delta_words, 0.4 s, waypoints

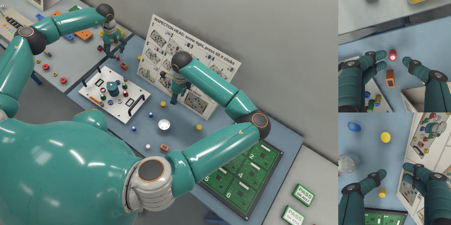R 56 797 452, 0 100 0, 43 0 90, 30, tips 0 -24 145, 12 23 147, -12 23 147. L -243 848 734, 1 100 0, 81 0 58, 29, tips 0 23 145, 12 -22 146, -12 -22 146. Base. Camera 897, 2 90 43, 100 -2 0

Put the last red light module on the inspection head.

R right 0 close 1t500501500i500500500m500500500 L down 17 near 2 tipaway 0 close 7t500497500i500503500m500503500 B500500500
